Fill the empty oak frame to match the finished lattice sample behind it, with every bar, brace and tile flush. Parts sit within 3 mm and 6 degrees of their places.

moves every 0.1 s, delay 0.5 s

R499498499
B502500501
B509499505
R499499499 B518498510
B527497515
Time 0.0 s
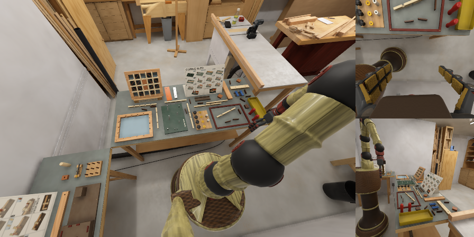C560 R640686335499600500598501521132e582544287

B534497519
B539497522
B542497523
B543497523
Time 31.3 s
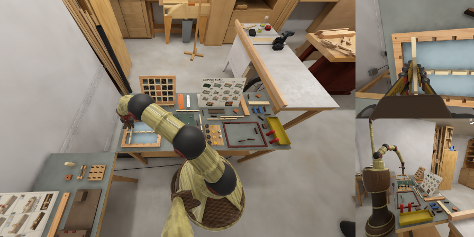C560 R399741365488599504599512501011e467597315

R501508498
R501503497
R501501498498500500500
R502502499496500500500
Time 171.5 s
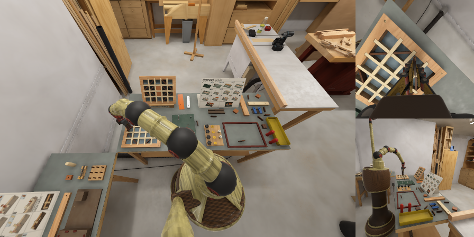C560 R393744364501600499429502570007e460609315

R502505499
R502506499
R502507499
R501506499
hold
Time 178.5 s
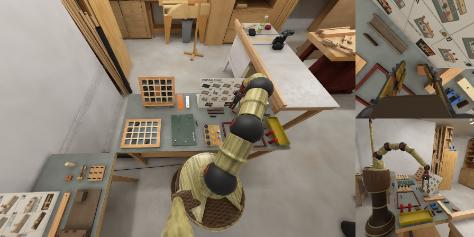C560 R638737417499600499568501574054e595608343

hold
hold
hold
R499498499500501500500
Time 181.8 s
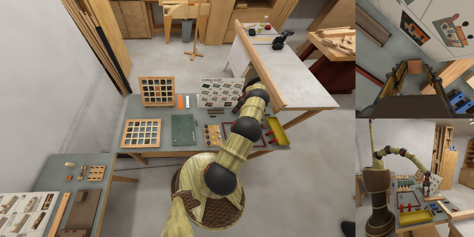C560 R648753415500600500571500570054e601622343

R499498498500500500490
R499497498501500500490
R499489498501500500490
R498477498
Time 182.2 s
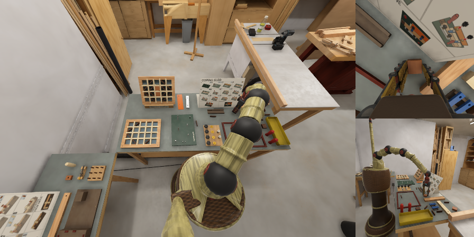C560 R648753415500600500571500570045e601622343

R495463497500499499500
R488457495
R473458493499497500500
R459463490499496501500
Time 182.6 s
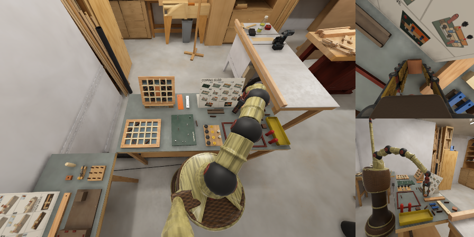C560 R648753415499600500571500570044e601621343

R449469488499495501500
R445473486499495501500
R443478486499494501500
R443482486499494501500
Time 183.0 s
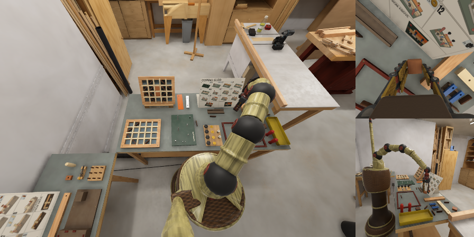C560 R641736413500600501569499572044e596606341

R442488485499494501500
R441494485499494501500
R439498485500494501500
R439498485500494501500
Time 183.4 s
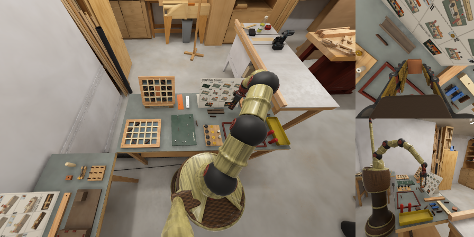C560 R623727409501600501564499577044e585588338

R440498485500494501500
R441498485499494501500
R441499485499495501500
R440499485500494500500
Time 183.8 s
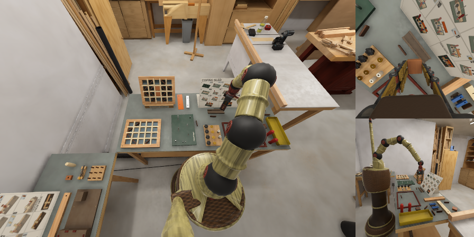C560 R600724404500600500558500582044e573579335

R440499485500494500500
R440498485500494501500
R441498485500494501500
R441498485500494501500
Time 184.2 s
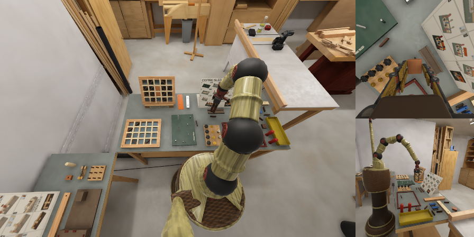C560 R576724399500600500551500586044e561573334

R440498486500494501500
R440498486499494501500
R441499485499494501500
R441499485500494501500
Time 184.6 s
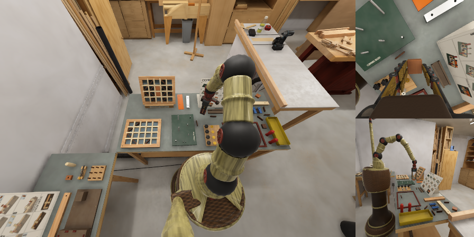C560 R550724393501600500543500590044e548570331

R441499485500494501500
R441498485500494501500
R442498486499494502500
R442499486499494502500
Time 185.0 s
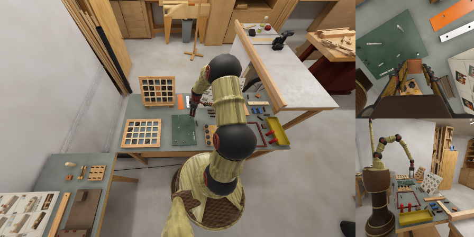C560 R526724388501600500535500594044e535568329

R442499486500494501500
R442499486500494501500
R442498486500494501500
R442498486500495501500
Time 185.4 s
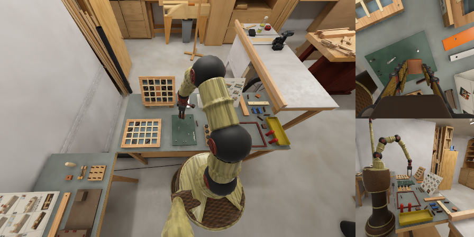C560 R506724383501600500528500596044e522567326

R442498486500494501500
R442500486499494501500
R443505487499494501500
R444513487500495501500
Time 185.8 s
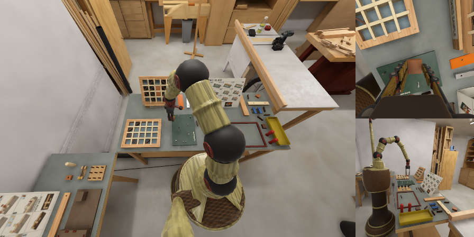C560 R479724377501600500519500598044e509569323

R446519487500495502500
R447522487500494502500
R449522488500494502500
R451521488500495501500
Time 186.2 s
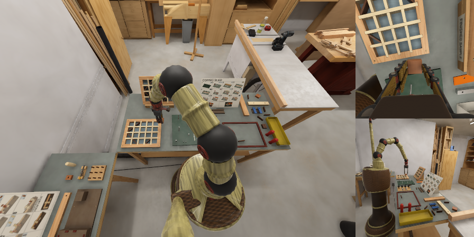C560 R456726372501600499511501599044e496573320

R458518489500496501500
R465515491500497501500
R475511494501497502500
R483507496
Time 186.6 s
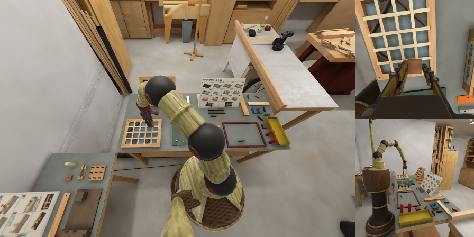C560 R435735367501600499504501600044e483583319

R492504498500499501500
R498503499
hold
hold
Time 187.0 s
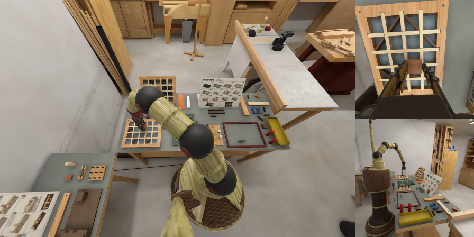C560 R423741364501600499500501600044e475592318

hold
R502498499
hold
hold
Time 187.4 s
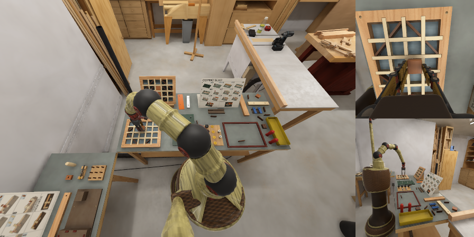C560 R420743363500600499499501600044e473595318

hold
R503498500
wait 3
R501500499
R501503499
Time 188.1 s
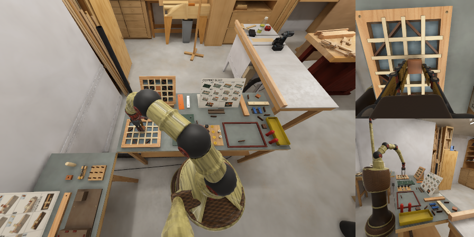C560 R421743364500600499499501600044e473594318

R501505499
R501504499
R501505499
R501506498
R502506498
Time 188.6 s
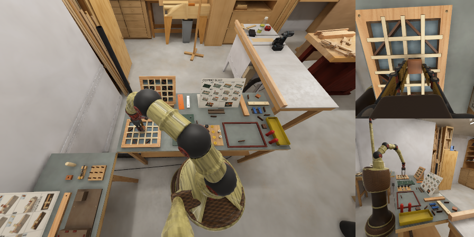C560 R421744364500600499499501600044e473595318

R502505499
hold
hold
hold
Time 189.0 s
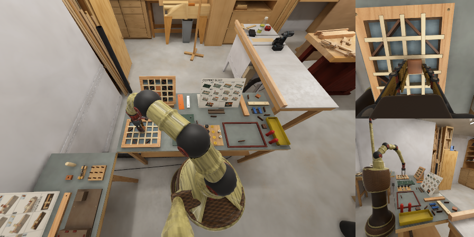C560 R421747364500600499499501600044e472597319

R501498499
hold
hold
R501498499501500500510
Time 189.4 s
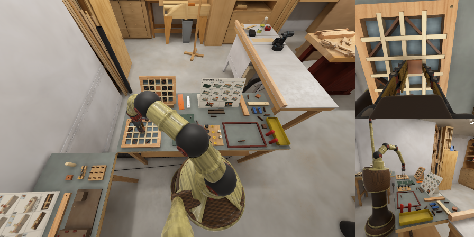C560 R421749364500600499499501600044e472598319

R501498499501500500507
hold
hold
hold
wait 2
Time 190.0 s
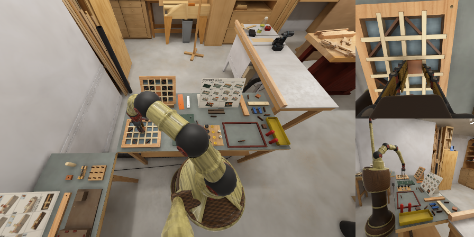C560 R421749363500600499499501600044e472598319

hold
R505491500500501500500
R511483501500503500466
R523477503500507501500
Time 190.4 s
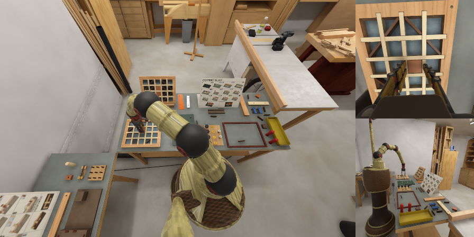C560 R421749364500600500499500600051e472598319

R535477505500511500500
R545476507500514500500
R550475509500516500500
R552476509499517500500
R553477509499517499500
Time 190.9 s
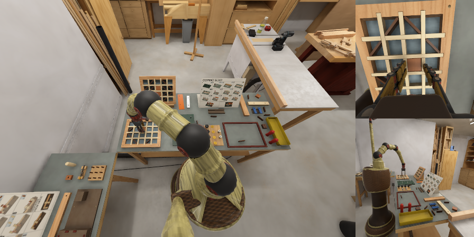C560 R424745364500600500502500600051e475593318

R553477509500516499500
R554480509500517499500
R555486509500518499500
R556492510500518499500
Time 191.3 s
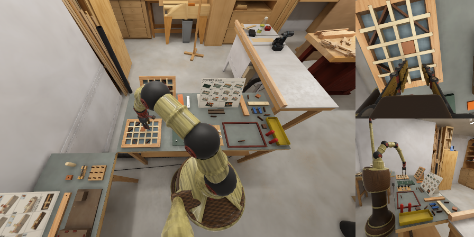C560 R441736367499600500522500598034e487582320

R557497510500518499500
R558498510499518499500
R558498511500518499500
R558499510500518499500
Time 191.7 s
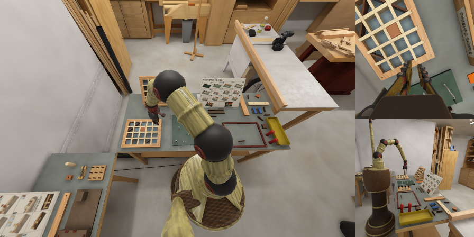C560 R464728371499600500547501588017e499573321

R557499510500518499500
R557499510500518499500
R557500510500519499500
R558503510500519499500
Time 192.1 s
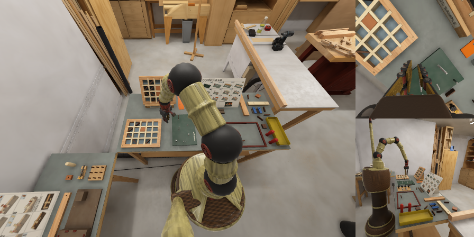C560 R484727375499600499565501576017e512570324

R557508510500518499500
R555513509501517499500
R552518509501516499500
R549519509500516499500
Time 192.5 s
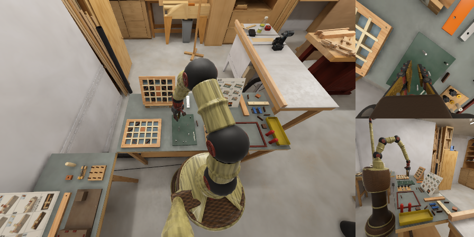C560 R506727379499600500582501557017e524568327

R543516508500514499500
R536513506500511499500
R526509504501508499500
R518506502501506499500
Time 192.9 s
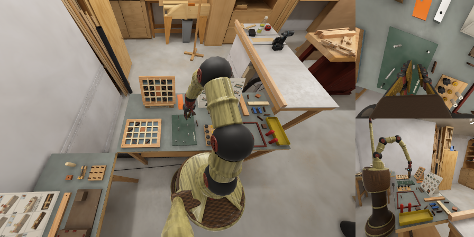C560 R530733383499600500595501532017e536572331

R509504500
R503504500
hold
hold
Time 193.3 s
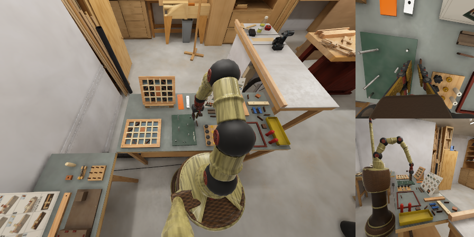C560 R543738386499600499598501517017e544577335

hold
hold
hold
hold
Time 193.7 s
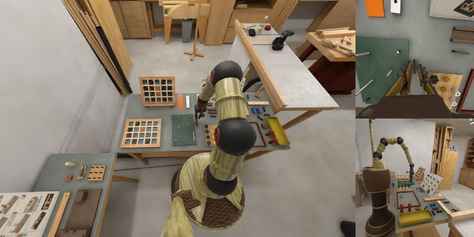C560 R547741386500600500599500514017e546579337

R499499499
hold
R499499498
hold
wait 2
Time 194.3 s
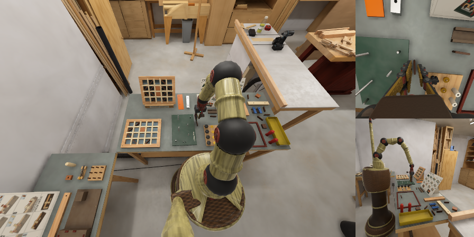C560 R547741386500600500599500514017e545579336

R501506491
R502514483
R503519481
R502517488
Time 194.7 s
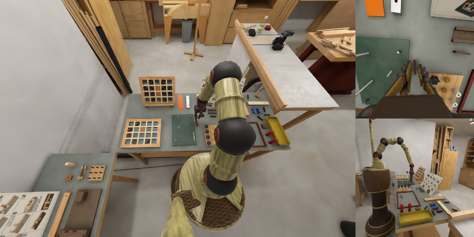C560 R547741386500600500599500514017e545579336

R501516493
R500515496
R500511499
R500507500
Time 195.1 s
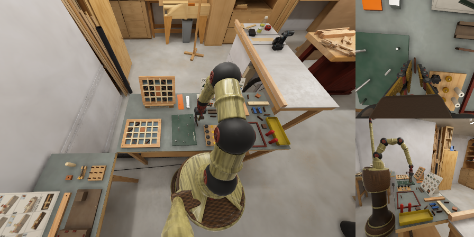C560 R547747381500600500599500514017e546581337

hold
R500500498
hold
hold
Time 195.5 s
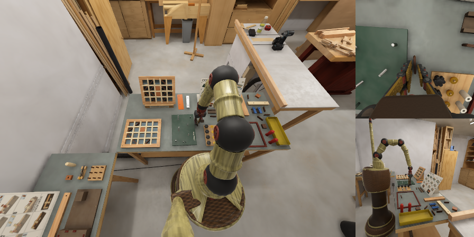C560 R547753380500600500599500514017e546586339

hold
R500499499500500500483
hold
R500498499
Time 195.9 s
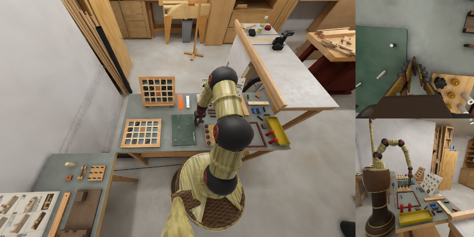C560 R547754380500600500599500514017e546587340

hold
hold
hold
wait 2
R500494499
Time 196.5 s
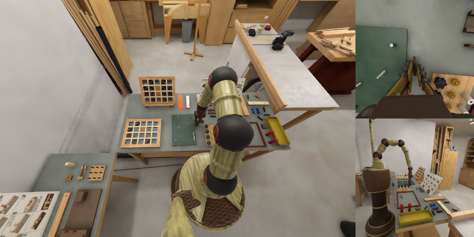C560 R547754380500600500599500514008e546587340

R500485499
R498473499
R495461498
R485457496500498500500
R470460492499496500500
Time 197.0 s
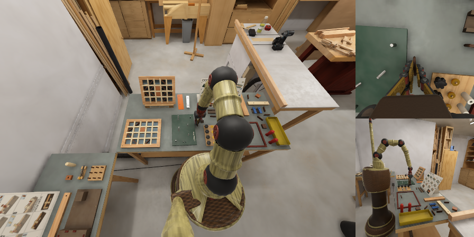C560 R547753380500600500599500514007e546587340

R456467489499494500500
R449472488499493500500
R447476487499493501500
R446479486499493501500
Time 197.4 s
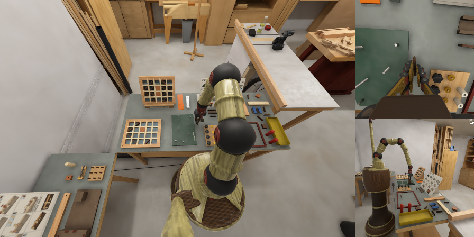C560 R546742380500600501599500514007e544576333

R445484486499493501500
R444491486500492501500
R444497486500492501500
R443499486500492501500
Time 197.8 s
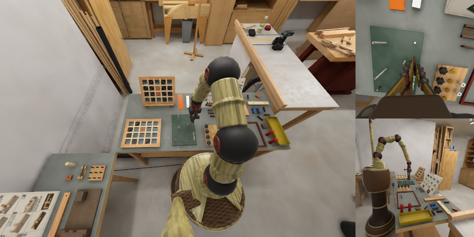C560 R529730376501600500598499522007e533567326

R443499486499492501500
R443499486499492502500
R443499486499493502500
R444499486500493502500
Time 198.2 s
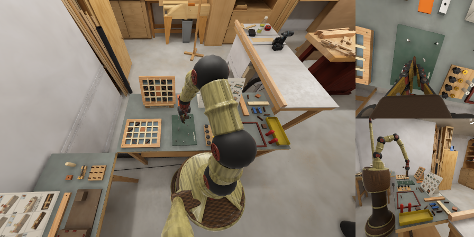C560 R507724371501600500595499532007e521564321

R444500486500492501500
R444503486500492501500
R444507486499492501500
R444511487500493501500
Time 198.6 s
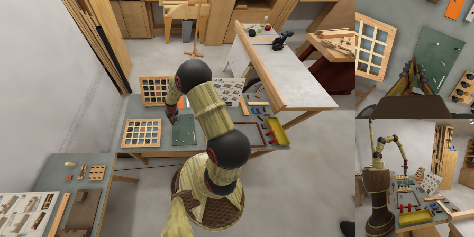C560 R482724366501600500590500543007e509566317

R445515487500493501500
R446517486500493501500
R447516486500492502500
R447516486500492502500
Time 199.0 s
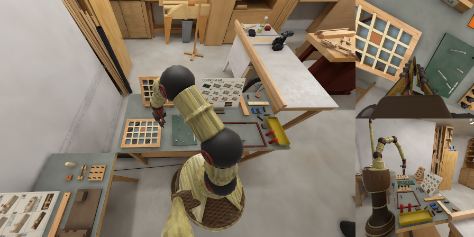C560 R462725361501600500586499551007e496570314

R447516486500493502500
R448516487500493501500
R452514488500494501500
R460512490500494501500
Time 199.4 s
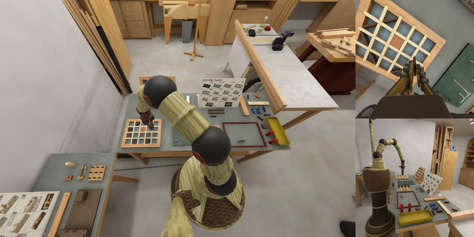C560 R440732356501600499580499559007e483578313

R470508492500496501500
R479505494500497501500
R488504496
R495503498500499501500
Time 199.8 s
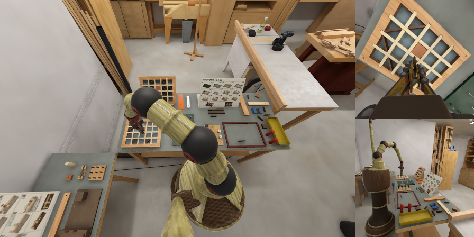C560 R419738352501600499574500567007e471589310

R500503499
hold
hold
hold
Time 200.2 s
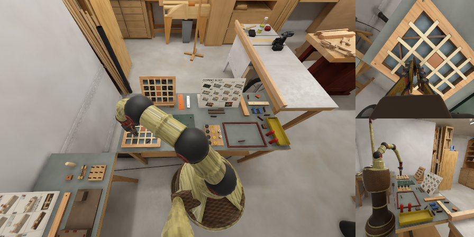C560 R407742349501600499570500571007e466595309

hold
hold
hold
R502497499
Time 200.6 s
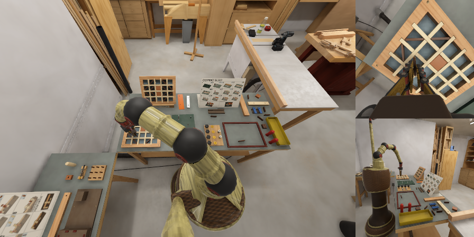C560 R407744349500600499570501572007e465596309

R503497499
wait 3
R501502500
R501505500
R501506499
R501504499
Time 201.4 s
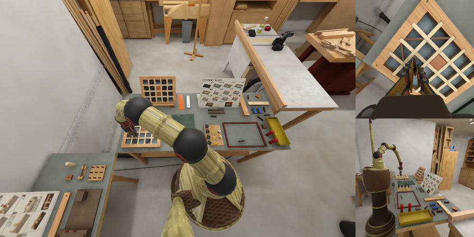C560 R407743349500600499570501572007e466595309

R501505499
R502506499
R501506499
R501505499
